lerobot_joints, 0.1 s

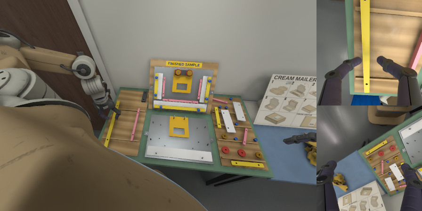R joints 128 20 -125 95 -66 33 71, 416 -222 294, 0 0 -100, 0 100 0, 126, tips 0 -74 146, 0 74 147. L joints 93 92 -125 123 -62 -17 -112, 185 473 65, 0 -1 -100, 66 -75 1, 30, tips 0 23 146, 0 -23 147. Torso joints 588. Base. Head 40 52. Camera 73 51 631, 47 39 -79, 64 -77 0
{"right_j1.pos": 128.1, "right_j2.pos": 20.4, "right_j3.pos": -125.5, "right_j4.pos": 95.3, "right_j5.pos": -66.3, "right_j6.pos": 33.0, "right_j7.pos": 70.7, "right_grip.pos": 100, "right_thumb_x.pos": 0.0, "right_thumb_y.pos": -74.4, "right_thumb_z.pos": 146.1, "right_index_x.pos": 0.0, "right_index_y.pos": 73.6, "right_index_z.pos": 146.7, "left_j1.pos": 92.6, "left_j2.pos": 92.0, "left_j3.pos": -124.6, "left_j4.pos": 123.2, "left_j5.pos": -61.7, "left_j6.pos": -16.7, "left_j7.pos": -112.1, "left_grip.pos": 24, "left_thumb_x.pos": 0.0, "left_thumb_y.pos": 23.4, "left_thumb_z.pos": 145.9, "left_index_x.pos": 0.0, "left_index_y.pos": -23.1, "left_index_z.pos": 146.7, "t1.pos": 588.3, "forward.pos": 0.0, "left.pos": 0.0, "turn_left.pos": 0.0, "pan.pos": 40.0, "tilt.pos": 52.0}

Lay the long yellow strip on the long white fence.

{"right_j1.pos": 128.1, "right_j2.pos": 20.4, "right_j3.pos": -125.5, "right_j4.pos": 95.2, "right_j5.pos": -66.2, "right_j6.pos": 33.0, "right_j7.pos": 70.7, "right_grip.pos": 100, "right_thumb_x.pos": 0.0, "right_thumb_y.pos": -74.4, "right_thumb_z.pos": 146.1, "right_index_x.pos": 0.0, "right_index_y.pos": 73.6, "right_index_z.pos": 146.8, "left_j1.pos": 91.1, "left_j2.pos": 93.0, "left_j3.pos": -125.7, "left_j4.pos": 121.7, "left_j5.pos": -58.8, "left_j6.pos": -17.4, "left_j7.pos": -117.1, "left_grip.pos": 24, "left_thumb_x.pos": 0.0, "left_thumb_y.pos": 23.9, "left_thumb_z.pos": 146.7, "left_index_x.pos": 0.0, "left_index_y.pos": -23.3, "left_index_z.pos": 147.0, "t1.pos": 588.3, "forward.pos": 0.1, "left.pos": 0.1, "turn_left.pos": 0.0, "pan.pos": 40.0, "tilt.pos": 52.0}
